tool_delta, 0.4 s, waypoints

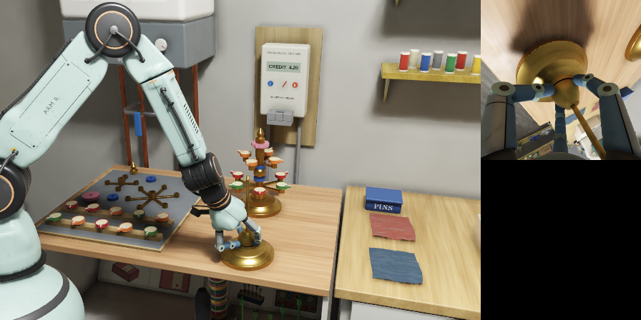R 11 628 1002, 38 88 28, 69 -47 54, 39, tips 0 -19 133, 28 14 149, -28 14 149. Base. Camera 676, 0 38 93, 100 0 0

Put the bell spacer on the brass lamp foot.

R500501500500500500516t500501500i512507500m488507500 B500500500
